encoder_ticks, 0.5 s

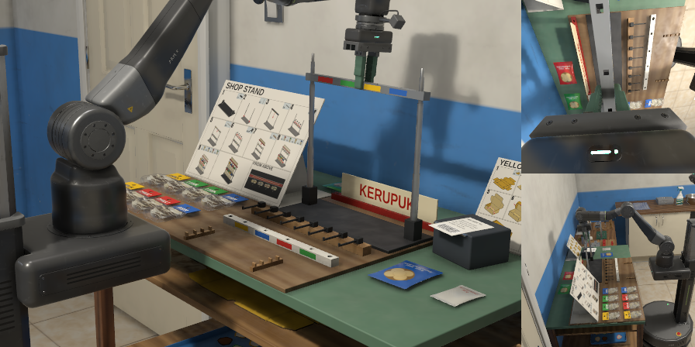R joints 3 52 35 0 99 86, 707 -100 345, -9 0 -100, -100 -1 9, 21. Torso joints 532. Base. Camera -607 -1383 617, 60 76 -26, 78 -62 1
2082,2637,2444,2046,3170,3028,21,532,0,0,2048

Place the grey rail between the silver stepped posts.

2081,2654,2434,2043,3184,3029,0,532,0,0,2048
